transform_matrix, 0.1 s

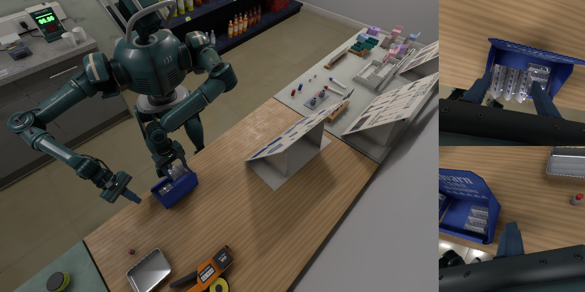R 534 -221 86, 47 48 -74, 71 -71 0, 0. L 480 -44 111, 24 10 -96, 35 -93 -1, 69. Base. Camera 921 -19 866, -53 20 -82, 37 93 -2
right matrix: 0.526 0.707 0.473 0.534 0.523 -0.707 0.475 -0.221 0.670 -0.003 -0.742 0.086; gripper: 0.000
left matrix: 0.902 0.355 0.244 0.480 0.340 -0.935 0.101 -0.044 0.264 -0.008 -0.964 0.111; gripper: 0.069
base: 0.000 0.000 0.000

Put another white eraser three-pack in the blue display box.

right matrix: 0.527 0.707 0.473 0.534 0.523 -0.708 0.475 -0.221 0.670 -0.003 -0.742 0.086
left matrix: 0.903 0.355 0.244 0.482 0.340 -0.935 0.101 -0.041 0.264 -0.008 -0.964 0.093; gripper: 0.063
